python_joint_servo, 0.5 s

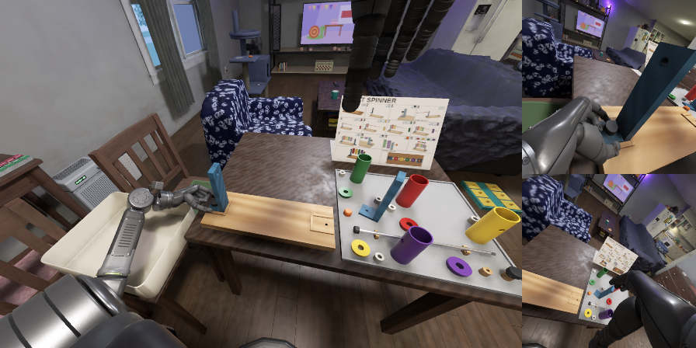R joints 134 4 -65 86 89 -115 82, 364 59 514, 0 0 -100, 100 0 0, 96, tips 15 -12 123, 21 106 124, 4 106 125, -13 107 122, -28 104 102. L joints -6 32 39 95 88 -72 4, 401 434 52, 23 -79 -57, -96 -27 0, 23, tips 15 -23 124, 14 -77 126, 6 -44 74, -10 -40 66, -21 -39 59. Torso joints 234. Base. Head 29 37. Camera 115 46 580, 64 38 -66, 48 -88 -4
right.servo_j([2.337, 0.071, -1.133, 1.494, 1.559, -2.009, 1.425])
right.gripper.move(0.096)
right.move_thumb(0.015, -0.012, 0.123)
right.move_index(0.021, 0.106, 0.124)
right.move_middle(0.004, 0.106, 0.125)
right.move_ring(-0.013, 0.107, 0.122)
right.move_little(-0.028, 0.104, 0.102)
left.servo_j([-0.096, 0.565, 0.673, 1.662, 1.533, -1.261, 0.077])
left.gripper.move(0.023)
left.move_thumb(0.015, -0.023, 0.124)
left.move_index(0.014, -0.077, 0.126)
left.move_middle(0.006, -0.044, 0.074)
left.move_ring(-0.010, -0.040, 0.066)
left.move_little(-0.021, -0.039, 0.059)
torso.move(0.234)
base.move(0.000, 0.000, 0.000)
head.move(0.504, 0.641)

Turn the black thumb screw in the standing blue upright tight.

right.servo_j([2.337, 0.068, -1.134, 1.490, 1.558, -2.008, 1.424])
left.servo_j([-0.012, 0.605, 0.621, 1.558, 1.533, -1.261, 0.051])
left.gripper.move(0.012)
left.move_thumb(0.015, -0.022, 0.124)
left.move_index(0.015, -0.072, 0.126)
left.move_middle(0.006, -0.044, 0.075)
left.move_little(-0.021, -0.040, 0.060)
head.move(0.502, 0.641)
